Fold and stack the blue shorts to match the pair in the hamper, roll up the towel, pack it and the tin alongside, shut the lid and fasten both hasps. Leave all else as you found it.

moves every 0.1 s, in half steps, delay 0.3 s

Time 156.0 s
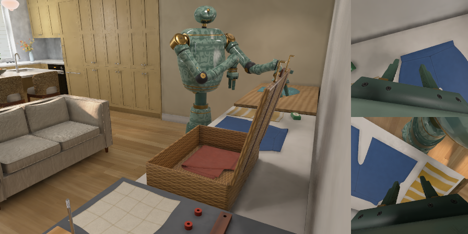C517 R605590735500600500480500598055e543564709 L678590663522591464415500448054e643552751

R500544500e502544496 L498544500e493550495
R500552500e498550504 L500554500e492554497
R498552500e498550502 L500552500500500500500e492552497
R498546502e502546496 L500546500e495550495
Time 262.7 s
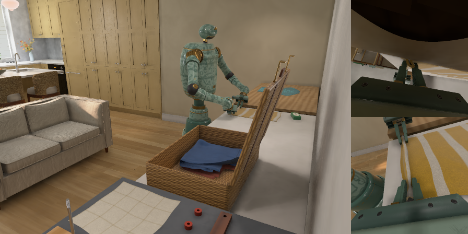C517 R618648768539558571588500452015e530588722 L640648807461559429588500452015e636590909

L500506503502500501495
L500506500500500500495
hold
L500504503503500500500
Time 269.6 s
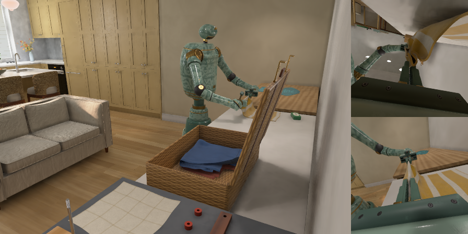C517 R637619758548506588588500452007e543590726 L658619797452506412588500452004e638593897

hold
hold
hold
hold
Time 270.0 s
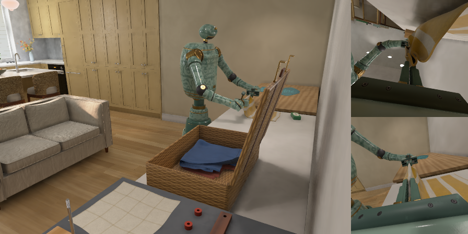C517 R639617757548501588588500452007e547590727 L660617796452500412588500452004e639593894

R498502499510500517500 L499500502510500517500
R498502499521502535500 L499500502520500537500
R498500499528502547500 L500500503528500547500
R497500500528500550500 L500500503530500551500
R497500500530500554500 L499500502530500554500
R497502500531500557500 L499500502532500555500
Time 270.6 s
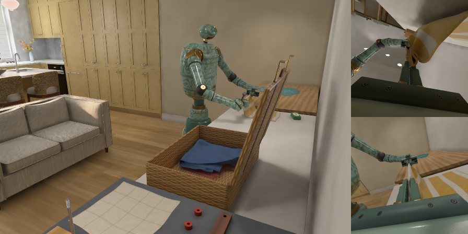C517 R639617757548500588587514452007e547590726 L660617796452500412587514453004e640592894

R498500499532502558500 L499500502533500556500
R498500499534502559500 L499500502534498559500
R498498499534500562500 L499500502534498562500
R498498499536500563500 L499498502536500563500
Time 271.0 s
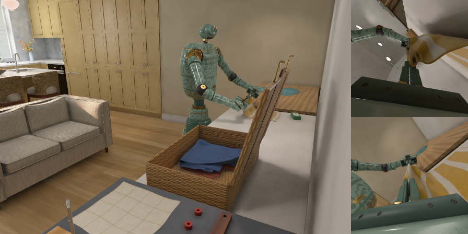C517 R639617757548500588573555460006e547589725 L660617796452500412573555460004e641591894

R500500500536502563500 L500500503536500563500
R500500500538502564500 L502500501536498566500
R497498500536500566500 L499500502536498566500
R498498499536500566500 L500498503536500566500
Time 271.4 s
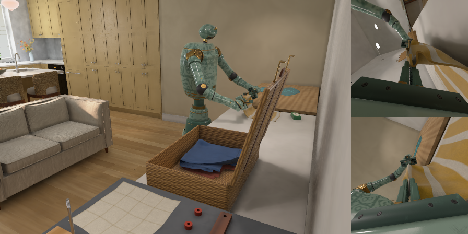C517 R639617757548501588539589478006e547588724 L660617796452501412540589479004e642590895

R498500499536502566500 L500500503536500566500
R498500499538502564500 L502500501536500566500
R497500500538500564500 L500498500536500566500
R500498500536500563500 L500498500536500563500
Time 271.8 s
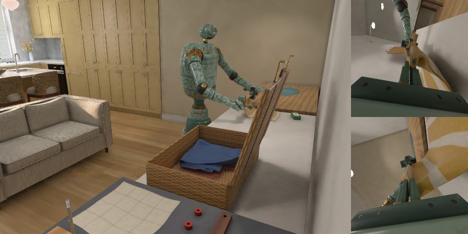C517 R639617757548501588492600503006e547587723 L660617796452501412493600504004e643589896

R500498500534500562500 L499498502536500563500
R498500499534502562500 L499500502534500562500
R498500499534502559500 L499500502534500559500
R498498499533500556500 L499500502533500556500
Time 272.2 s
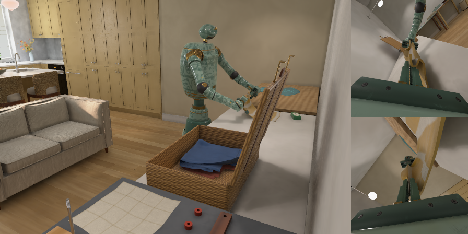C517 R639617757548500588449581528006e548585722 L660617796452500412449581528004e645587896

R500498500530500554500 L502498501530500554500
R499500502528500550500 L500498500527500552500
R498498499528500547500 L499498502526500549500
R498498499524500542500 L499498502524500542500
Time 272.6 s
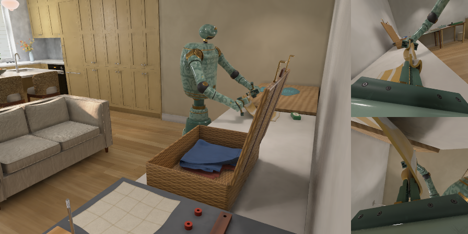C517 R639617757548500588421543543006e548584720 L660617796452501412421543544004e646586896

R500498500514500525500 L499500502516500526500
R499500502505500511500
hold
R498500499
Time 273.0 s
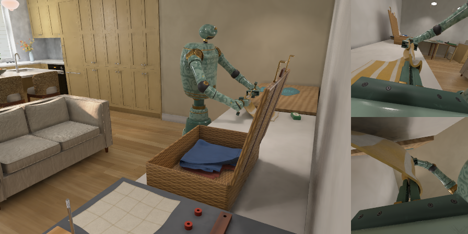C517 R639617757548500588412505548006e549582719 L660617796452500412412505548004e648584896

hold
hold
hold
hold
L500498503
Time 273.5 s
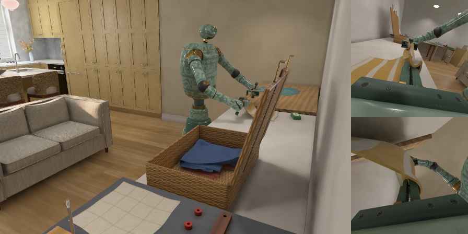C517 R639617757548501588412499548006e549582719 L660617796452501412412500548004e648584897

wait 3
R498498499510500517500 L500498500510500517500
R498498499521502535500 L500498500520500537500
R498498499526502546500 L499500502528500547500
R497500500528500550500 L499500502530500551500
R500498500531500552500 L499498502530500554500
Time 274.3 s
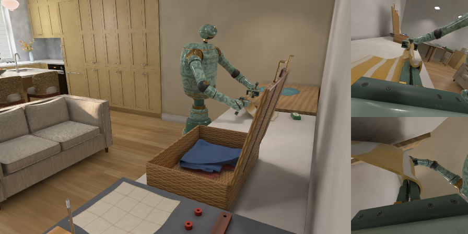C517 R639617757548501588413490548006e549582719 L660617796452501412413491548004e648584897

R500500500532500555500 L502498501531498557500
R498498499534502559500 L499500502532500558500
R498498499534502562500 L499498502534500559500
R498500499534500562500 L500498500534500562500
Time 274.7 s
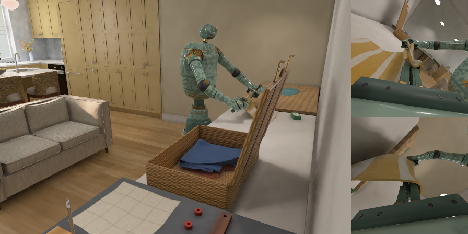C517 R639617757548500588424450542006e550581718 L660617796452501412424449541004e650582897

R500500500536500563500 L502500501535500565500
R500498500536500563500 L502500501535500565500
R497498500538502564500 L499500502538500564500
R497498500538502564500 L499498502538500564500
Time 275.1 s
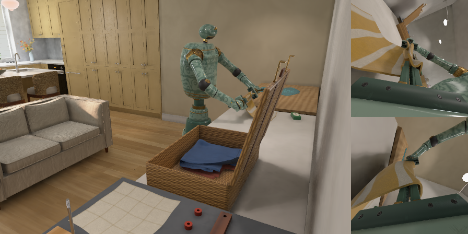C517 R639617757548501588456414525006e550579717 L660617796452501412455414524004e651580897

R497500500538500564500 L499498502536500566500
R498500499538500564500 L499498502536498566500
R500498500536502563500 L500500500536498566500
R500498500534502562500 L499500502536500563500
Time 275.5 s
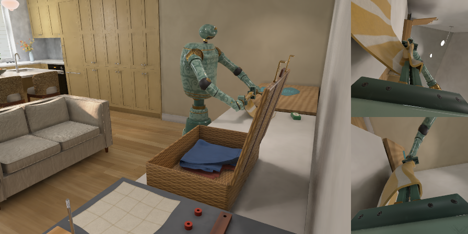C517 R639617757548501588502400500006e551577715 L660617796452501412501400499004e653578896

R498498499534500562500 L499498502534500562500
R498500499534500559500 L500498500534500559500
R500500500533502556500 L500498500532500558500
R499498502531500552500e523472489 L497498500529500556500e524466480
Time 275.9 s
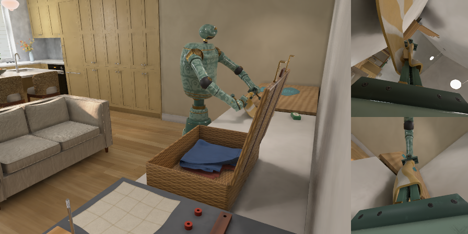C517 R639617757548501588546415475006e553575714 L660617796452501412546415474004e655575895

R498498503528500550500e548446485 L497498500527500552500e539442464
R500498500528500547500e563434489 L500498500526500546500e539432449
R500500497524500542500e567440499 L503500500524500542500e531440443
R500500497514500528500 L502500501517500527500e518460458
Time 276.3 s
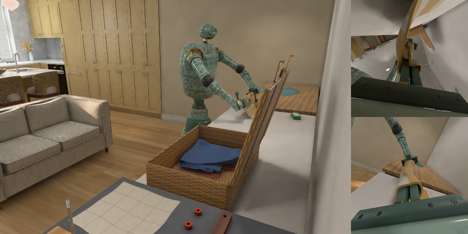C517 R638617757548500588575448459006e556571713 L659617796452500412575448459004e658571894

hold
L499500502
hold
hold
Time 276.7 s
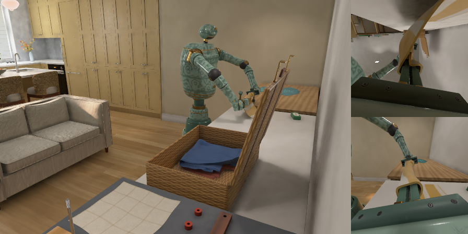C517 R639617757548500588585474454006e567560712 L660617796452501412585474453004e665560884

R486510505496500502500e496494495 L487510508502500497500
R473520513492500501500e491492491 L474520516506500495500
R464528519489500502500 L466528520507500493500
R462530519487500501500 L463530520509500491500
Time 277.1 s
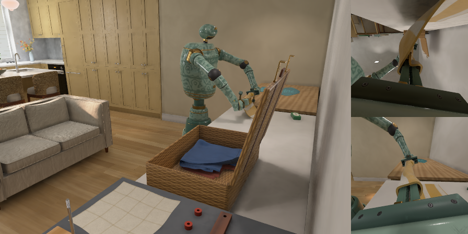C517 R639617757548501588585474454006e567560712 L660617796452501412585474453004e665559883

R460534521486500502500 L462536522510500490500
R460536521483500503500 L462536522511500488500
R463536520482498504500 L464538523514502488500
R465536517481498506500 L468538521515502486500
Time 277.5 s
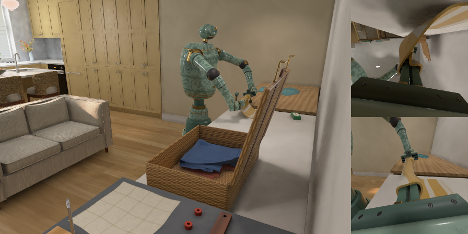C517 R631623761548508587585471456006e565559710 L653623800453509412583472452004e665559887

R468538517480498508500 L469538519515502486500
R469536515478498506500 L470536518517502487500
R473534513478498506500 L474534516518502486500
R475530511480498508500 L478530514518502486500
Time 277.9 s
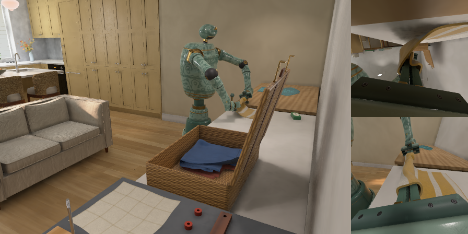C517 R624631765547521586586469460006e561558708 L645631804454521414580468449004e664560890

R479528509483498507500 L482528512517502487500
R483526507484498505500 L485524511514502488500
R488520506485498504500 L489520509511502491500
R490516503486500505500 L493516507509502491500
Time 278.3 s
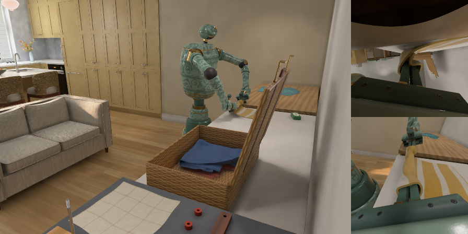C517 R619639768545536582588467466006e560557707 L640639807455536418576467444004e664559892

L496508505506500495500
L499502502
hold
hold
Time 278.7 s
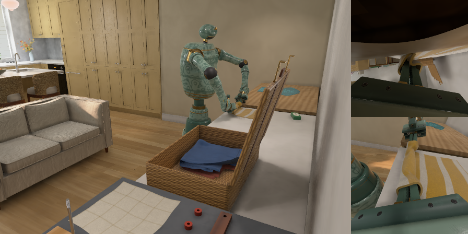C517 R616643769543545578589467470006e560556707 L638643808457544421574467441004e665558892

hold
R498500499498500499507 L500498503500502500510
L500498503500502500509
hold
hold
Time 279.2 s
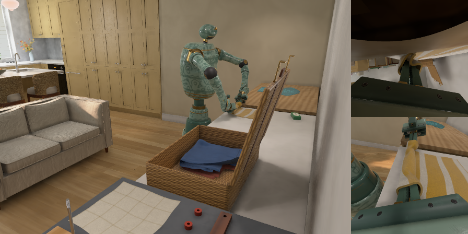C517 R616643769543545578589467470006e560556707 L638643808458545421574467441004e665558892

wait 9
L500500500
hold
hold
hold
hold
hold
hold
